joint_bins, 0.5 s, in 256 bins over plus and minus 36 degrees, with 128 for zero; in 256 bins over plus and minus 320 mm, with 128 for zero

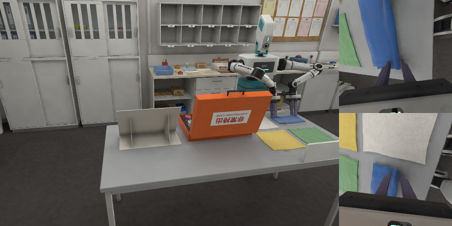R joints 93 -7 -118 112 -119 75 38, 335 53 29, 38 0 -93, -93 0 -38, 34. L joints 85 69 -123 143 34 -68 -1, 335 253 28, 37 0 -93, -93 0 -37, 34. Torso joints 340. Base. Camera 1871 -1205 823, -89 19 -41, 20 98 1

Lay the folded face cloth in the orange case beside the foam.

132 141 147 128 165 123 100 67 149 130 139 128 192 118 102 68 128 128 128 128
